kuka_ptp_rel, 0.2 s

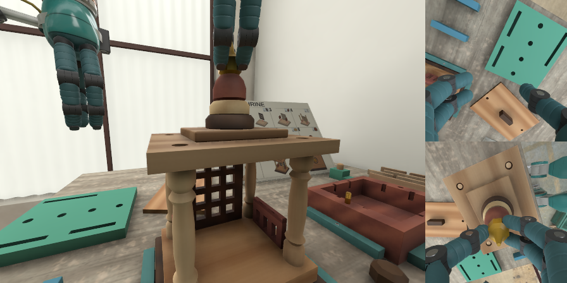R joints 129 56 -69 113 118 -96 -85, 372 -58 266, 0 0 -100, -99 11 0, 14, tips 0 -15 144, 12 15 145, -12 16 145. L joints 112 65 -67 110 -74 98 107, 448 148 202, 0 0 -100, 82 58 0, 55, tips 0 36 145, 12 -35 147, -12 -35 147. Torso joints 424. Base. Camera 193 -13 198, 98 -14 -14, -14 -99 0

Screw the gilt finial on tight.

R: PTP_REL {A1 2.09, A2 0.77, A3 -3.29, A4 0.54, A5 0.83, A6 2.50, A7 22.36}
R: GRIP(0.5)
L: PTP_REL {A1 -0.24, A2 -0.06, A3 -0.15, A4 -0.03, A5 -0.12, A6 -0.17, A7 -0.08}
L: GRIP(55.1)
SET_torso({t1 1.1})
